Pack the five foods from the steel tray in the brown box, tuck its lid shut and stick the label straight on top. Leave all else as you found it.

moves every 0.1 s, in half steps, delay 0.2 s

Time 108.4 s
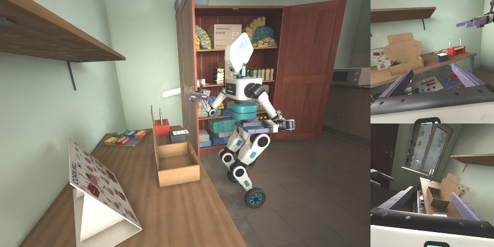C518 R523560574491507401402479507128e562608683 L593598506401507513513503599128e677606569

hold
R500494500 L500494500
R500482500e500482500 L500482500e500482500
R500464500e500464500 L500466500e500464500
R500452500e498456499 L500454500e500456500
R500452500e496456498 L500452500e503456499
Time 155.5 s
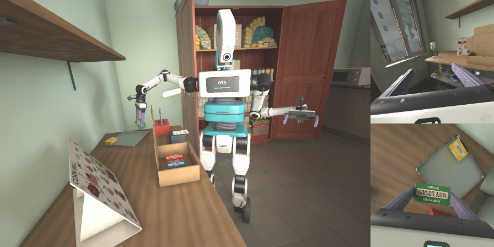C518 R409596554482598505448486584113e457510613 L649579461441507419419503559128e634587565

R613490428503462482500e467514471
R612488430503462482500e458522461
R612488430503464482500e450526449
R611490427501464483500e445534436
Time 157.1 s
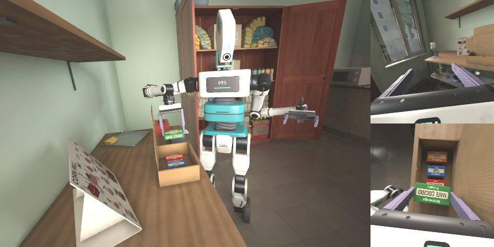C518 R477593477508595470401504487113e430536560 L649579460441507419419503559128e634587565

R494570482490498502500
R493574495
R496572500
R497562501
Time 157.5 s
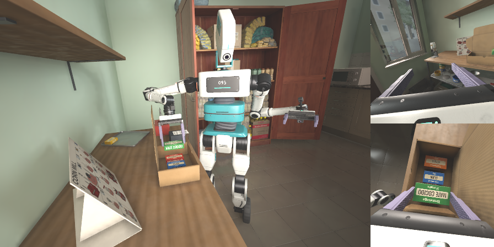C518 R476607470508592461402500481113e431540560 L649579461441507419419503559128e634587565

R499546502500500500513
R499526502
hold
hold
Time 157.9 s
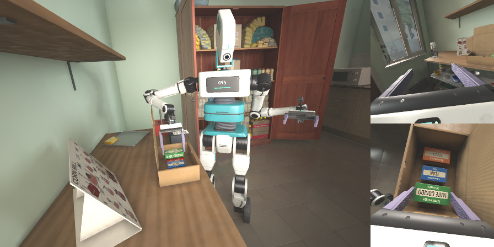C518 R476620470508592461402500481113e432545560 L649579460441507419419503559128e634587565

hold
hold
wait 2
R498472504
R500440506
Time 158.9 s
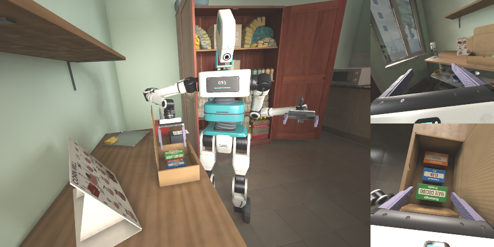C518 R476609472508592461402501482126e431541562 L649579460441507419419503559128e634587565

R527472585531526474500
R527488590533528473500
R514498590533530477500
R496504592533534483500
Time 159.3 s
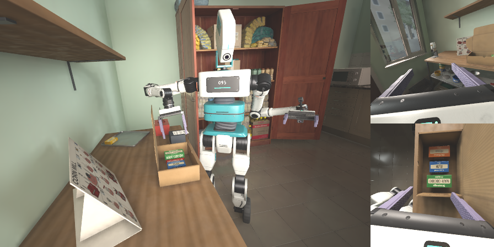C518 R480597487517595475401517497126e431533569 L649579461441507419419503559128e634587565

R463508589528540495500
R429510581522542505500e530452578
R402512567514540514500
R382512553506540522497
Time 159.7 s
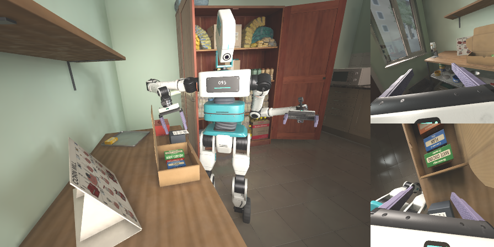C518 R478597507524597491408526529126e434524582 L649579460441507419419503559128e634587565

R374514542500538526500
R372512535497534527500
R371512533495534526500e529474534
R371512535494534524500e525482528
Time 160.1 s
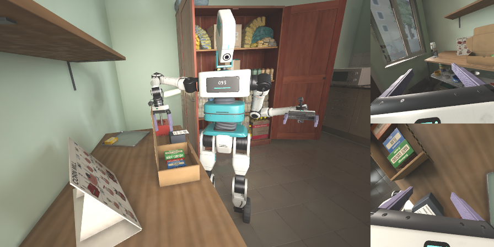C518 R453600519508599491419511557126e443514598 L649579460441507419419503559128e634587565

R371510535495534522500e516488518
R373508534497534518500e506498507
R375508534496536514500e498502499
R375508534497536512497e489506489
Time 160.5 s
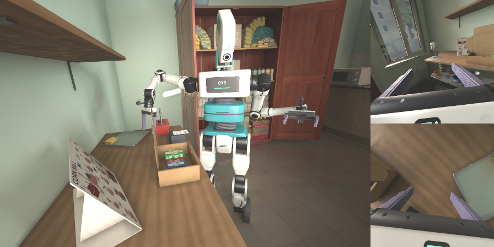C518 R424603527487598488436501577123e448509604 L649579461441507419419503559128e634588565

R376510537501536509500e480518481
R378510538503536508500
R380510538501538509500
R379510540501540509500
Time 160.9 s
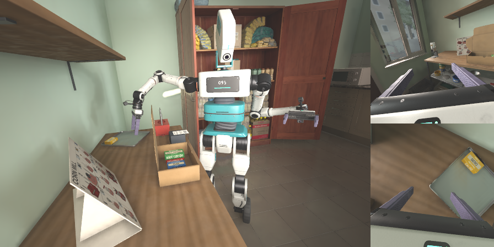C518 R400604534477597491456498590123e446511602 L649579461441507419419503559128e634587565

R379510545500540511500
R382512548496540514500
R390512549496540516500
R401512545496538514500
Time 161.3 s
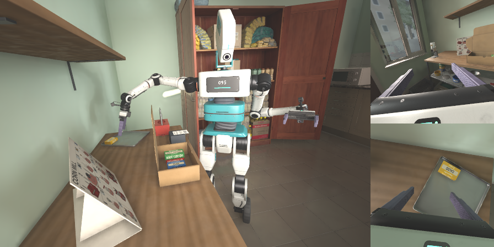C518 R369607545470595501489496599120e440517594 L649579460441507419419503559128e634587565

R425510534497528512500
R452508521499518508500
R476502510
R494500500499502502500
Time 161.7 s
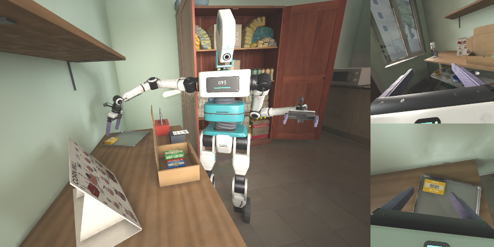C518 R349609555463593507514499599120e435523586 L649579460441507419419503559128e634587565

R499500497
hold
R500506500
R496524500
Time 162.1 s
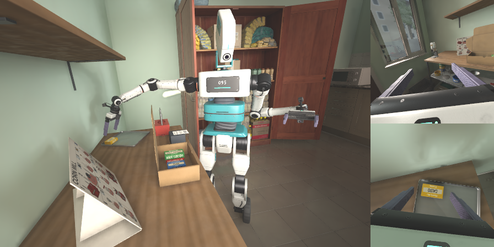C518 R345609557461592508520500598120e435525584 L649579460441507419419503559128e634587565

R491544501
R490558502
R490560504499500502497
R490552504
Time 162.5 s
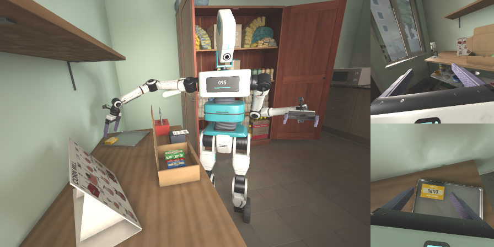C518 R344613557461592508520500598120e434527582 L649579461441507419419503559128e634587565

R492540503
R497522501
R500506500500502500497
hold
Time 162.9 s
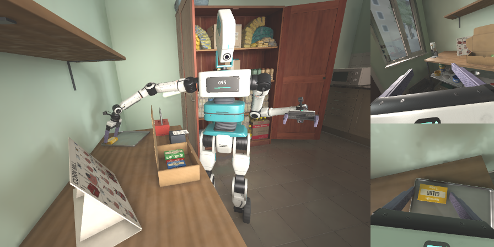C518 R342625558460591508520500598117e432533576 L649579461441507419419503559128e634587565

R500500500500500500497
hold
R500500500500500500497
hold
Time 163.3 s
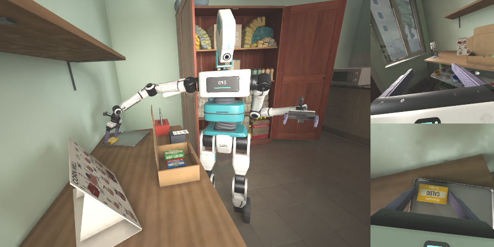C518 R341627558460591508521500598111e432533575 L649579460441507419419503559128e634587565

R500500500500500500497
hold
R500500500500500500497
hold
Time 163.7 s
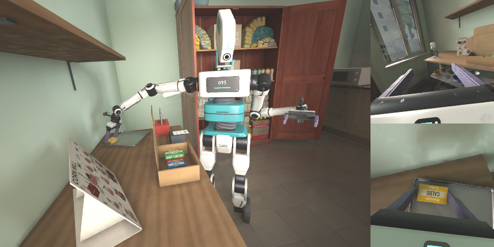C518 R341627558460591508521500598105e432533575 L649579460441507419419503559128e634587565

R500500500500500500497
hold
R500500500500500500497
hold
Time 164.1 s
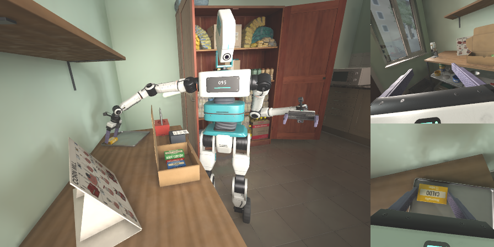C518 R341627558460591508521500598099e432533575 L649579460441507419419503559128e634587565

R500500500500500500497
hold
R500500500500500500497
hold
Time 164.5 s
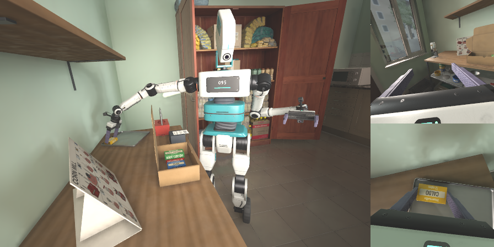C518 R341627558460591508521500598095e432533575 L649579460441507419419503559128e634587565

R500500500500500500497
hold
R500500500500500500497
R500492500
R503468499
R508444497
R520428493501496498500
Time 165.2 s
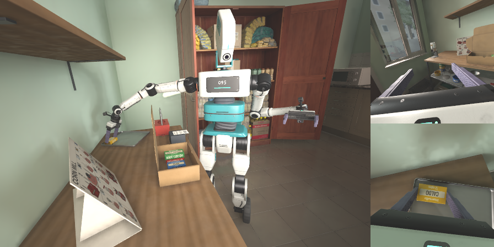C518 R341627558460591508521500598093e432533576 L648579460441507419419503559128e634587565

R535426489502492496500
R553438481502486494500e521462552
R573452472503480493500
R593462463502474490500
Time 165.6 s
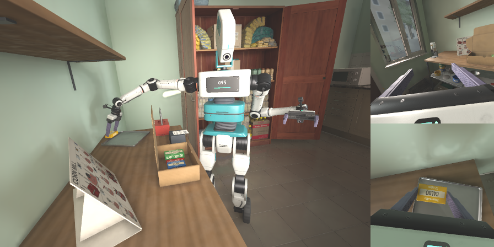C518 R346612556461592508518499598093e435524584 L648579460441507419419503559128e634587565

R610466459503470488500
R618472456503468488500
R620476453504466486500e528476536
R619480450504464486500e524482530
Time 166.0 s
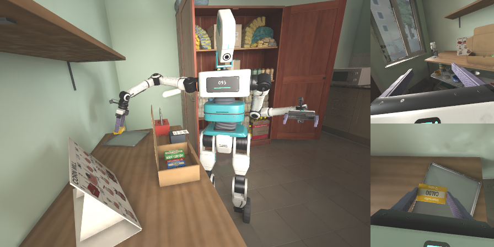C518 R369602548466594502496496600093e441516596 L649579460441507419419503559128e634587565

R619480450503464488500e519486521
R619480448503464488500e514490514
R619482448503464488500e508494508
R618484446503464488500
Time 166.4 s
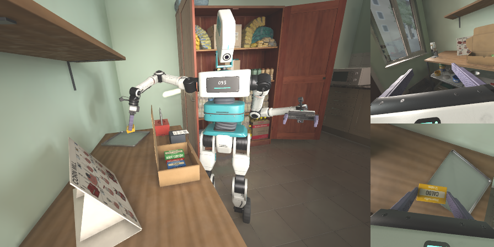C518 R395597537474596497469494595093e447511602 L649579460441507419419503559128e634587565

R616484445503464488500
R617484443503464488500
R618486441504464491500
R618488441504462491500e464534461
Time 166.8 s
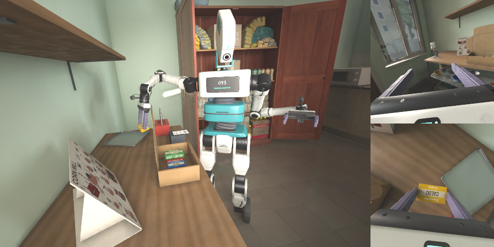C518 R421593526482598493444495583093e447510603 L649579460441507419419503559128e634587565

R616488440502462490500e459546448
R610486433499462491500
R606488427499460491500
R600492421497458492500
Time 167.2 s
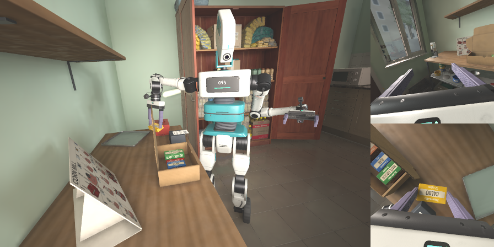C518 R447590513490599492422497563093e440517594 L649579461441507419419503559128e634587565

R594494411492456494500
R580496401487454495500
R567500392484454498500
R547504383480456500500
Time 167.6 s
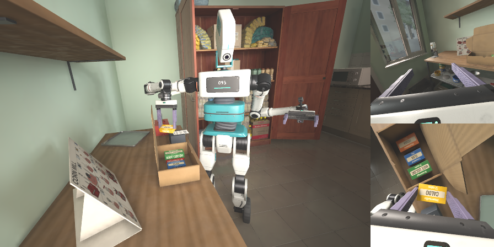C518 R468588494498599486406503534093e431531570 L649579460441507419419503559128e634587565

R530510378476458501500e507528431
R516524383475460503500e510524450
R511534396476466505500
R506546422481476505500
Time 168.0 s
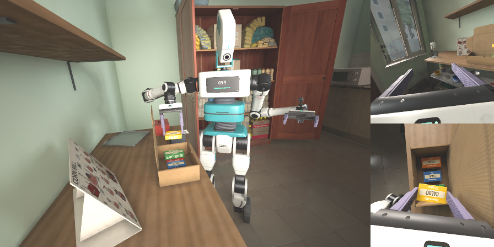C518 R478590468505596471400505500093e432542548 L649579460441507419419503559128e634587565

R503556447485484505500
R500564470490490502500
R499570487
R497572497
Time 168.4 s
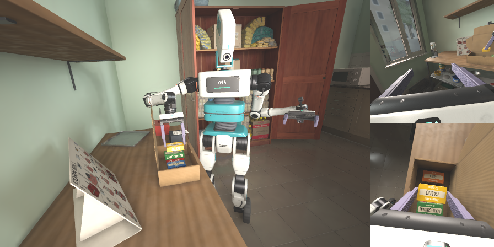C518 R480601452507592461402500482093e434549541 L649579460441507419419503559128e634587565

R498570499
R499560502
R499544502500500500513
R499522502
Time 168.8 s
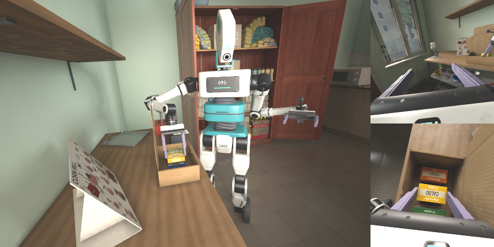C518 R480616451508592460402500481093e436554542 L649579460441507419419503559128e634587565

hold
hold
R500500500
hold
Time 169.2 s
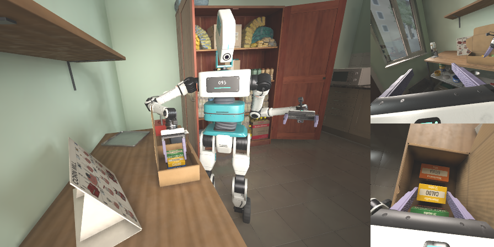C518 R480621451508591460402500481105e437556543 L649579460441507419419503559128e634587565

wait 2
R498476504 L479488493503508499496
R498450506 L454474485508516497488
R500430506 L431460478510524496500
R501420507499498502497 L416450473510532498480
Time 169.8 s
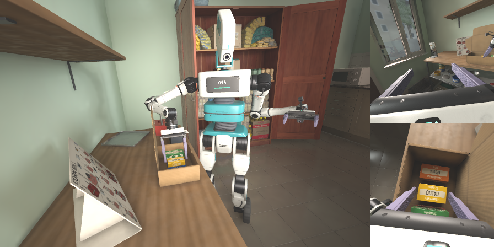C518 R480620452508592461402500481106e436556543 L648579460441507420420502560128e635587565

R501416507502498505500 L406442471509536499500
R506416507504498510500 L401438472507536503491
R512412507506496516500e503468451 L399438471504538506500e585504410
R517406507507496520500 L400436469503538508492e581504391
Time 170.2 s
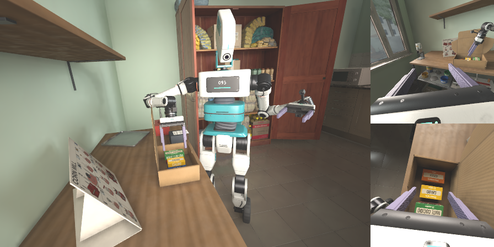C518 R479602453506592460402498481106e434550542 L629568454423515438437499578108e651586559

R521400507511496526497 L402434470502536512500
R525398508512494529500e527428405 L406432471500536515493
R526404506512494529497e528396418 L414436473498532516500
R521416507513494527500 L428444476498526516500
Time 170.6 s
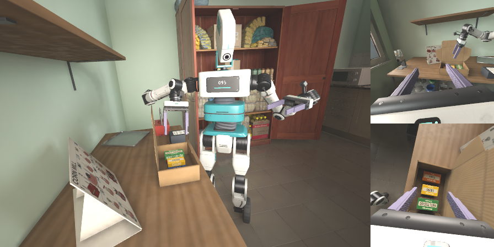C518 R482583455495593464403487478100e437542528 L609555448409513460459494591091e669585536

R514436504509496521497e528412460 L449460483498516514500
R510460502505498513500e519428482 L468474489498510510500
R506478502502498505497e509464495 L485486494
L495496496499500502497
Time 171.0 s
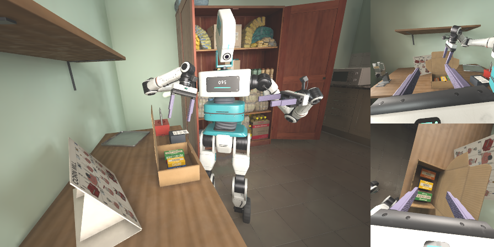C518 R488562456475593472410467471094e443521513 L590542443401501483483491598084e675583513

R498500499500500500497 L499500497499498502497
L501500498500500500497
R500500500500500500497 L502500501500500500500
hold
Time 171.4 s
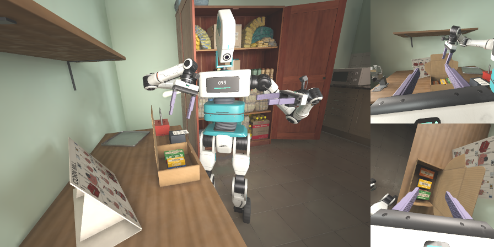C518 R488559457473592473411465470088e445517513 L588540442401499485485491599081e675584510

R500502500501500498497 L500500500
hold
R500500500500500500497
hold
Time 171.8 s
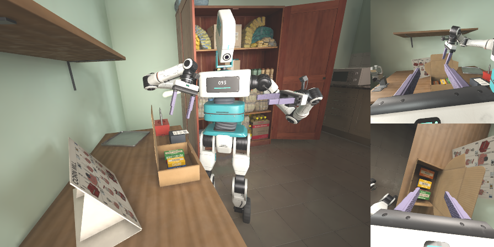C518 R488559456473593473411466470082e444517513 L588540442401499485485491599081e675584511

R500500500500500500497
R500500500
R500500500500500500497
B500500502
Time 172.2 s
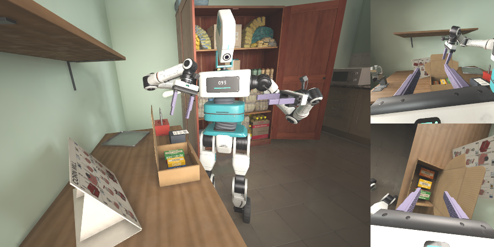C518 R488559457473593473411466470076e444517513 L588540442401499485485491599081e675584510

R500500500500500500497 B500500509
B500500519
R503500499500500500497 B500500530
L502500501 B500500541
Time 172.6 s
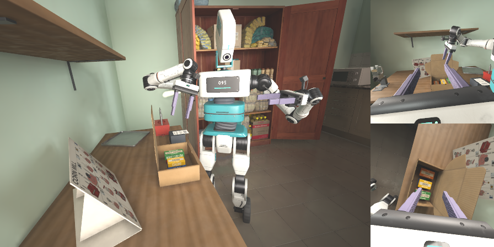C518 R489559456474593473411466469070e445517511 L589540442401499484484491598081e675584512

R501500498500500500497 B500500550
L502500501 B500500557
R502500501500500500497 B500500564
B500500569
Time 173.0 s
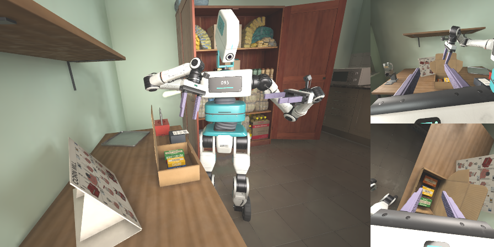C518 R501559447477593470416466459064e450517496 L602540445404499472472491596081e679584525

R502498501499500502497 B500500573
B500500576
R500500500500500500497 B500500577
B500500575
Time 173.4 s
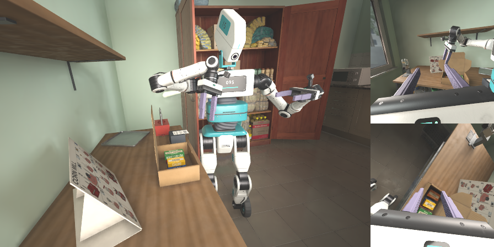C518 R521560436483593466425466444058e465517472 L620540453411499455455491589081e681584549

R500500500498500499497 L500500500 B500500573
B500500569
B500500564
B500500557
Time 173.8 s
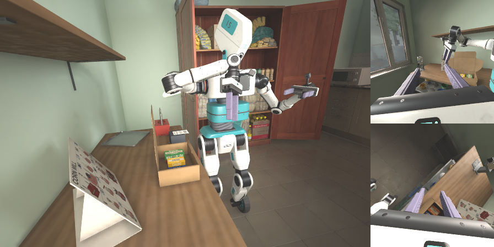C518 R549559428491593463440465428052e485517450 L641540468424499435436491576081e678584575

R498500499 B500500550
B500500541
R498500499500500500497 B500500530
R498500499500500500497 L499500497 B500500520
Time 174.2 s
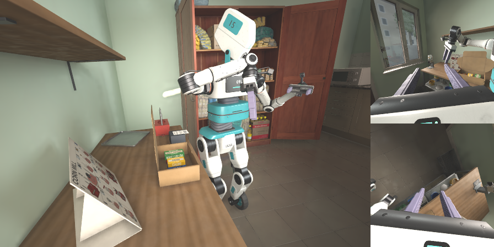C518 R575559427499592461456465417052e505517437 L657540486439499421421491561081e671584595

R498500499501500498497 B500500510
B504500502
L498500499 B512500499
R501502498 B523500499
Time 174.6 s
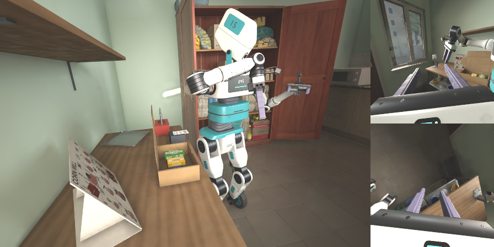C518 R583559427502592462462465414049e512517433 L661540492445499417417491555081e668584602

B534500500
B544500500
B552500500
B558500500
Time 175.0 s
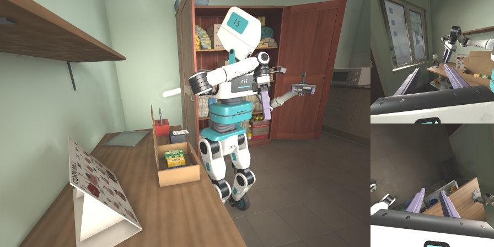C518 R587559419503592462462465414049e516517424 L665540483444499417417491556081e673584593

L501500498 B562500501
B564500501
B564500500
B562500500
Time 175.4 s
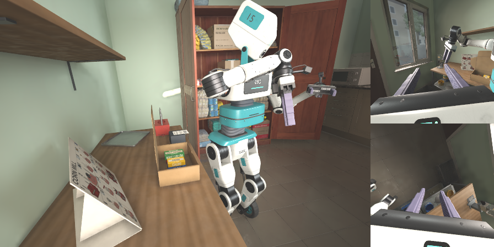C518 R597559400503592462462466414049e528517402 L675540464444499417417491556081e685584571

B558500500
B552500500
B545500500
B537500500
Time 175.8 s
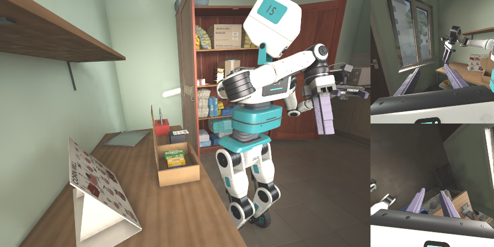C518 R613560372502592462462466414049e542517377 L691540436444499417417491555081e698584546

B527500500
B516500500
hold
B500500496
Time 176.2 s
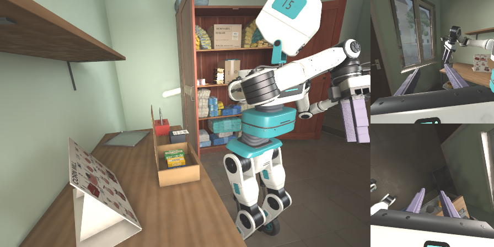C518 R621560358502592462462466414049e550517362 L698540422444499417417491556081e706584531

B499500491
B500500485
B501500480
R498500499 B501500474
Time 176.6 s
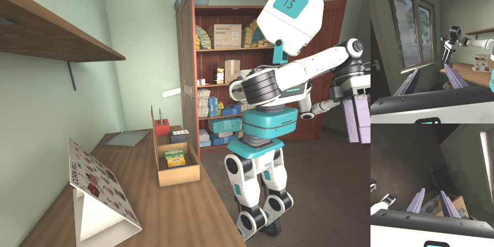C518 R620559356502592462461466415049e549517362 L698540419443499418418491557081e708584529

B500500469
L498500499 B500500464
B500500458
B500500453
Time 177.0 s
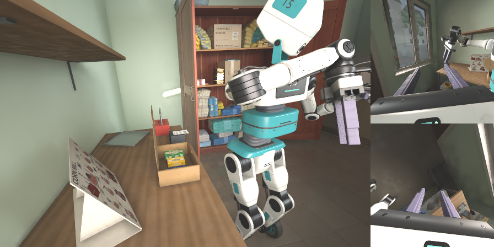C518 R610559355499592462454466418049e540517367 L694540412437499422423491563081e711584521

B500500449
R497500501 B500500445
L501500498 B500500440
B500500436
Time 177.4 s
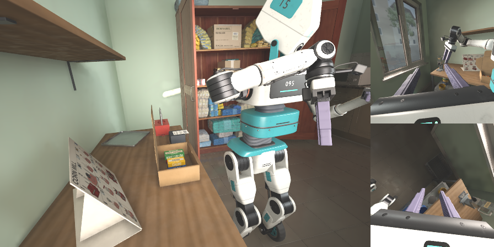C518 R593559356494592462443466425049e525517378 L683540400427499432433491573081e717584505

B500500433
B500500430
B500500427
B500500424
